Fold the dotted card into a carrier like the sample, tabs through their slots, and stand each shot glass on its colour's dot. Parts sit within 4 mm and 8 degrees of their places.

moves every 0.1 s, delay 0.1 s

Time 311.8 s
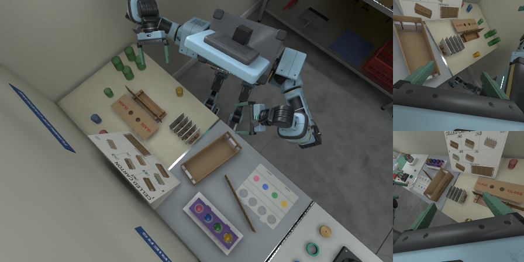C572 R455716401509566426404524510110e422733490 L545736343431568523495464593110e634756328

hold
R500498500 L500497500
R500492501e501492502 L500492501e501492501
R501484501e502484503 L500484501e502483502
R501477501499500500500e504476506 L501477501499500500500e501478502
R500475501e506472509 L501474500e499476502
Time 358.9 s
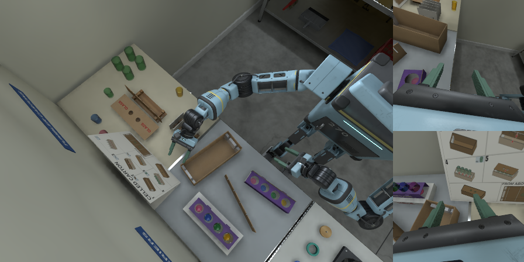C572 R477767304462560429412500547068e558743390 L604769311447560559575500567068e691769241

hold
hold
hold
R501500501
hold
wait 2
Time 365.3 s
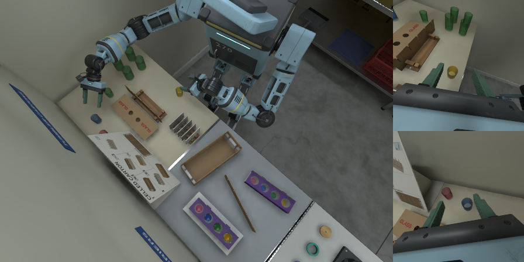C572 R364767374479560423404500526068e423743477 L485769409435560546558500582068e586769361

B499486503
B499488502
B499491501
B499493501
B499495501
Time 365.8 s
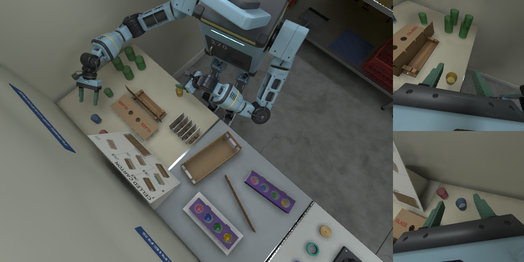C572 R359768376480560423403500526068e417743480 L480769413435560545557500582068e581769365

B500496501
hold
hold
hold
hold
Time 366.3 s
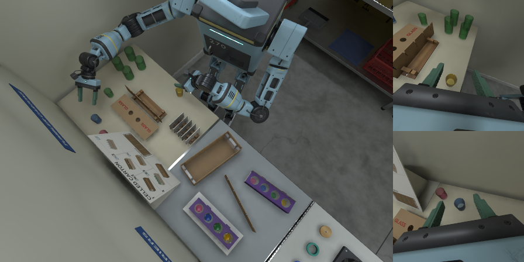C572 R358768377480560423403500525068e416743480 L478769414434560545557500582068e580769366

hold
hold
hold
hold
R500504500 L500503500
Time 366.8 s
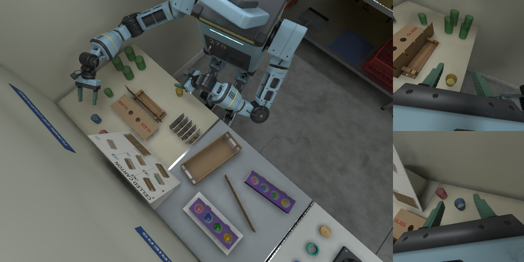C572 R358767377480560423403500525068e416743480 L479769414434560545557500582068e580769366

R500515501501500499500e497509502 L500511501501500499500e499512498
R501526501e494518504 L500521501e497524496
R501530500e493524505 L500526500e496531496
R499519499e494522504 L500521500e496528496
R499515500e495520504 L500519500e496526496
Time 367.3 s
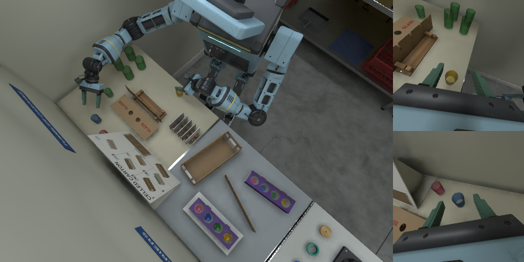C572 R358779377480561423403501525068e414750481 L479778414435560546557499582068e579777365

R500509499499500501500e495518504 L500514499499500501500e493523495
R499499499e496510503 Le494513496
L499499500
hold
R501503500500500500500
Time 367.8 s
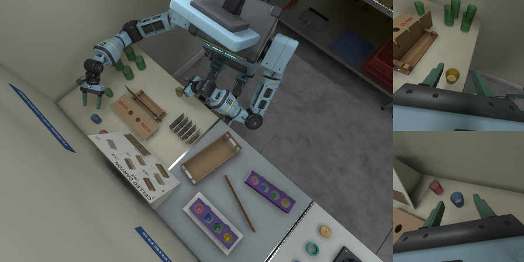C572 R358780377480560423403500525068e412757483 L478782414434560545557500582068e577786363

hold
R500501500 L501501499
R500503498 L501506497
R501506495 L502511494
R502511490500499500500 L502515493500499500500
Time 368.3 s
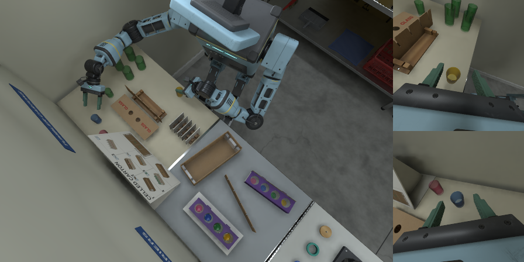C572 R358782376480560423403500525068e412757483 L479784413434560545557500582068e578787363

R502513487 L502515493
R502513488 L501511495
R501510491
R501506496 L500500500
R501502499500499500500
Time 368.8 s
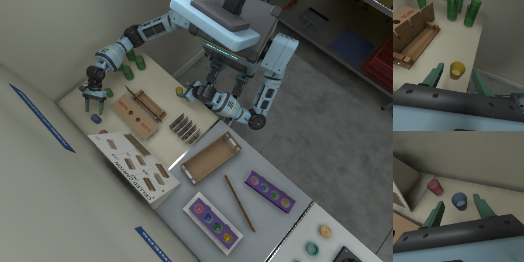C572 R359787371480560422403500525068e413760477 L479789410434560545556500583068e582788364

hold
hold
hold
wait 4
R498504496 L498502502
R497508491 L496505504
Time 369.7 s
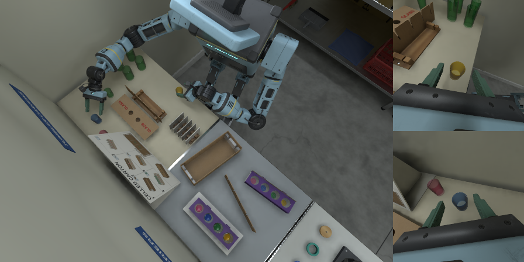C572 R359788371481560422403500524068e413760477 L479789410434560545556500583068e582788364

R496513487 L493509505
R496515486 L491512506
R497515488 L490513507
R498511491 L490512507
R499505495 L493510505
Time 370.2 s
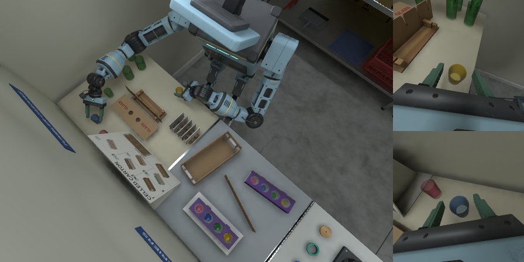C572 R357795364481560422403500524068e415762468 L475794413434560545556500583068e579790367

L496508503
L498504502
L499501501
hold
R500501500500500500470 L500500499500500500470
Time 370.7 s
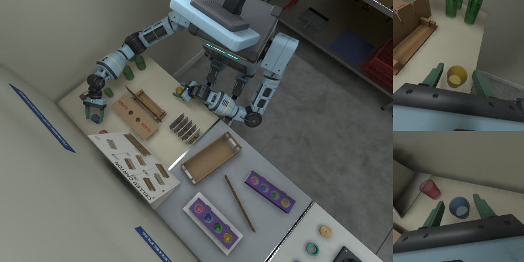C572 R357795363481560422403500524068e416762466 L473797415434560545556500583068e578791368

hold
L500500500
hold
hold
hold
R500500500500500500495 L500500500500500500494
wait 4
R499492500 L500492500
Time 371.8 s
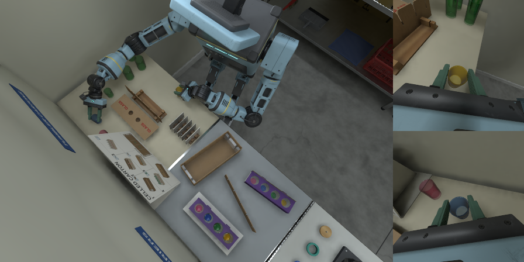C572 R357795363481560422403500524042e416762466 L473797415434560545556500583043e578791368

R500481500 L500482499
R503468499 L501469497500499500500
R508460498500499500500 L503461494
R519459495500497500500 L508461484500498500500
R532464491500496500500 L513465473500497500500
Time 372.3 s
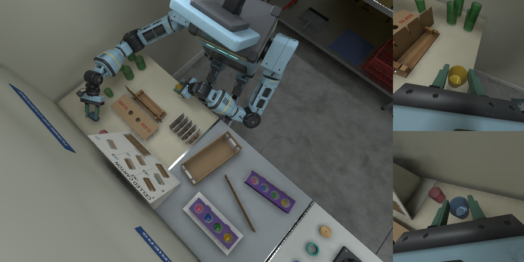C572 R358783363481560422403500524043e413758468 L474785413433560544555500583044e574787365

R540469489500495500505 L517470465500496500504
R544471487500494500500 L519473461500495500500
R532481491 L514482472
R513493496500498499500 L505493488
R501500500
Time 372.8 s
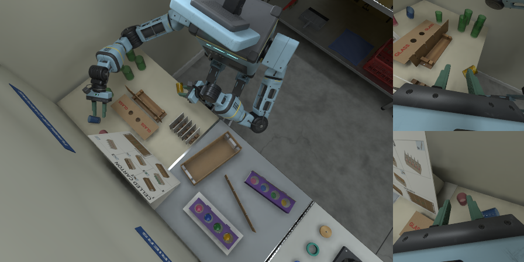C572 R377767358487560421401499516038e412755471 L482770397431560539549500587038e581780356

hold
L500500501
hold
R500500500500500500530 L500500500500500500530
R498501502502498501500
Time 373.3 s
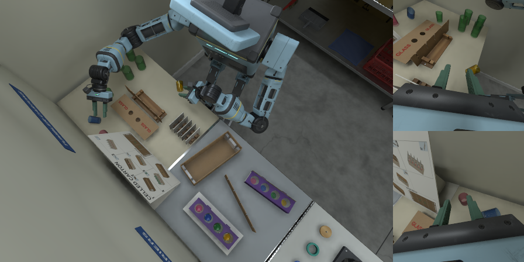C572 R378767358488560421401500515038e412755471 L482770397431560539549500587038e581779355

R496502505503496503500
R493503510506493505500
R490504514509490507500
R488504516511489509500
R487506517511488510500
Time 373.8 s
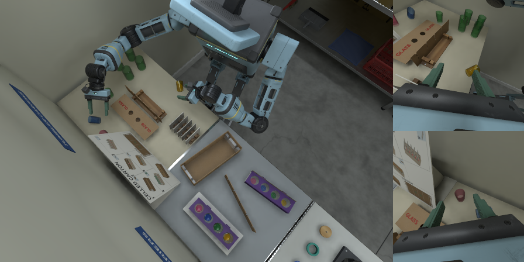C572 R375768362491566425400492505068e411752471 L482770397431560539549500587068e581779355

R487506517511488509500
R487505517511488509500
R487505517512488509500
R486505517512488509500
R486505517511488509500
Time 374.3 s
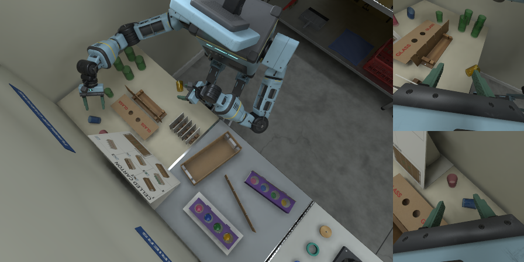C572 R368771371494579439405476479068e410747469 L482770397431560539549500587068e581779355

R486505517511488509500
R486505518511488510500
R487505517511488510500
R486505518512488509500
R486504517511488509500
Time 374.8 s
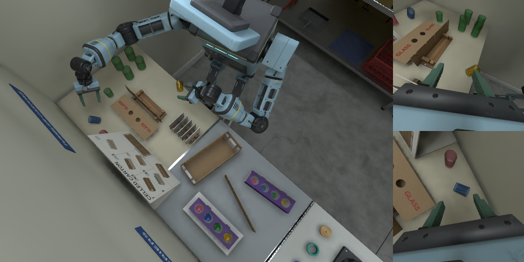C572 R360774380491588454418467453068e409743467 L482770397431560539549500587068e581779355

R486504517511488509500
R486505517511488509500
R485504517511488509500
R485504517512488509500
R485503517512488510500
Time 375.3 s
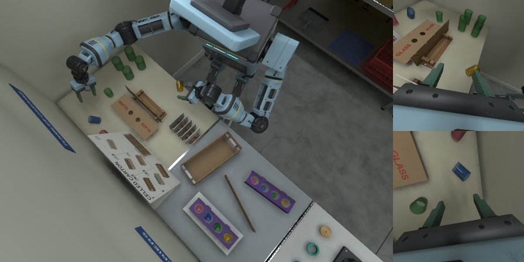C572 R352777389484594470437467429068e409739465 L482770397431560539549500587068e581779355

R485503517511488510500
R485504518511488509500
R485504517511488509500
R485503516511488509500
R486502516510489509500
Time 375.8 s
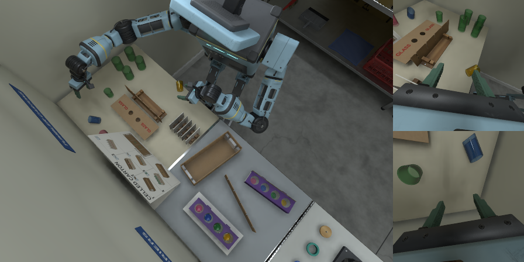C572 R344779399472595485461474411068e409738465 L482770397431560539549500587068e581779355

R489502512508492507500
R493502508505494504500
R496500504503497502500
hold
hold
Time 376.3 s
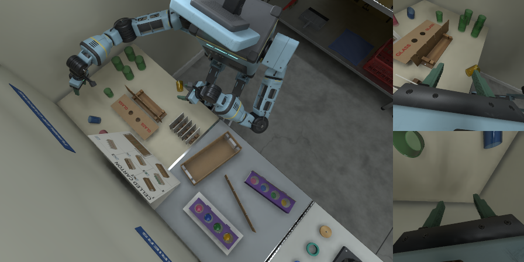C572 R339780404463593493476483404068e408737467 L482770397431560539549500587068e581779355

hold
B501502504
B504507518
B508513535
R502500496 B511518545
B511517543
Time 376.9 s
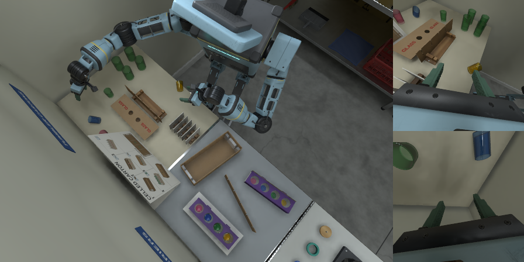C572 R343780391463593491481483403068e410737457 L487770391429561536545500589068e587779354

B508512529
hold
hold
hold
hold
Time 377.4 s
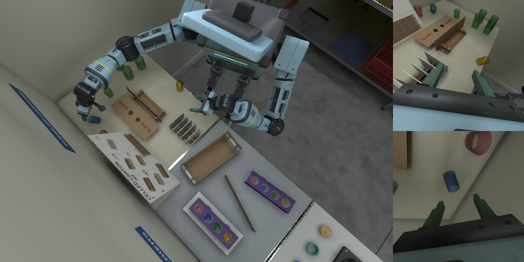C572 R354780367464593488490483402068e414737439 L496770379426560529537500593068e600779352

hold
hold
hold
R500506500500500500489
R500514499
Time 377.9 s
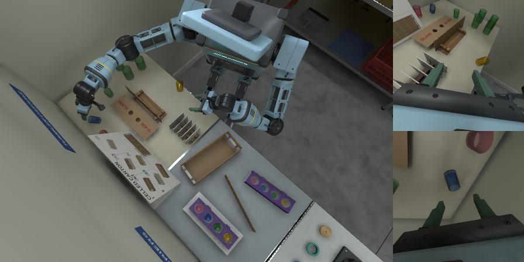C572 R353780367464593488490483402068e414737439 L496770380426560529537500593068e600779352

R500524499
R500529499
R500526499
R500518499
R500509500
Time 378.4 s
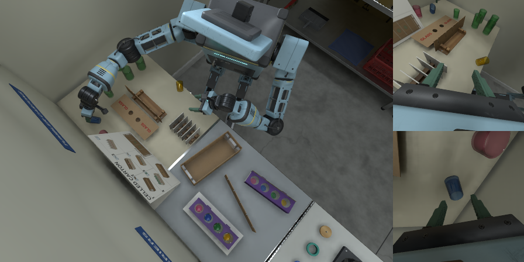C572 R353791367464593488490483402057e414742439 L496770380426560529537500593068e600779352

hold
hold
hold
R500506500
R500514500
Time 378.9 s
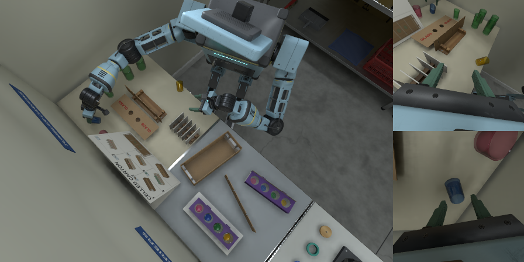C572 R353794367464593488490483402057e415743438 L496770380426560529537500593068e600779352

R501520500
R501521500
R501517500
R500511500
R500505500
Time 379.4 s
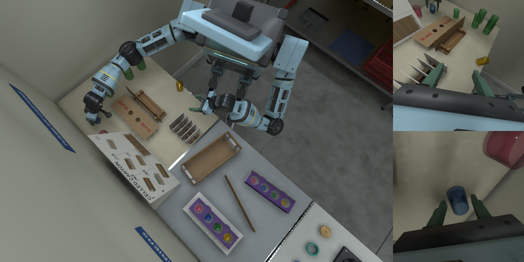C572 R354803367464593488489483402057e416746438 L496770380426560529537500593068e600779352

hold
hold
R500500500500500500479
hold
hold
hold
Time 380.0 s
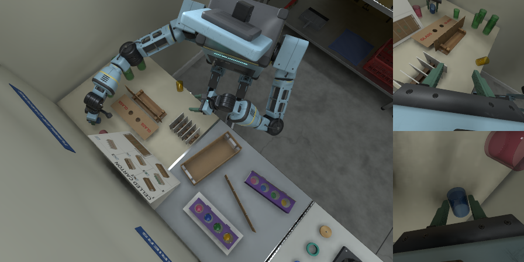C572 R354804367464593488490483402041e416747437 L496770380426560529537500593068e600779352

hold
R500500500500500500493
R500500500500500500504
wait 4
R500495500 L502500498502498499497
R500488500 L505500496504495498500
R500479500 L509500493507492497500
R501473500499501499500 L512500490509489496500
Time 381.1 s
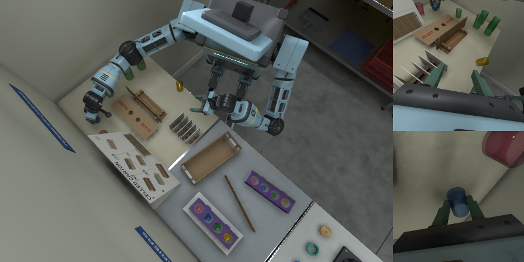C572 R354801367464593488490483402041e416746438 L498770378426561528532496595065e600780352

R503471501498503498500 L514500488510487496500
R507475503497506497500 L515500487511487496500
R513481505495509494500 L515500487512487495500
R517486506494512492500 L515500487512487495500
R519489507493514491500 L515500487511486495500
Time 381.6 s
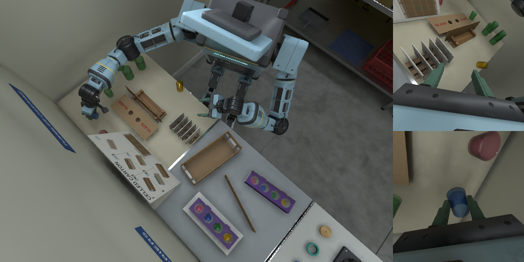C572 R358788368469594486478478405041e413741442 L505770372425562523508474596065e607782354

R520489507492515490500 L515500488511486495500
R520488507492515490500 L514500488511487495500
R520489507492514491500 L515500487511487495500
R519489507492514491500 L515500488512487495500
R519489507492515490500 L515500488512486495500
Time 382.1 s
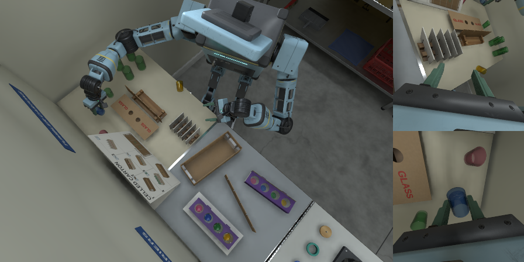C572 R368782372481596479449472419041e411740452 L513770365425564517481455587065e613782354

R521489506493515491500 L515500487511486495500
R523490504494515492500 L515500487511487495500
R525492501495516493500 L515500488511487495500
R527495498497518494500 L515500488511487495500
R529496497499518494500 L515500488511487495500
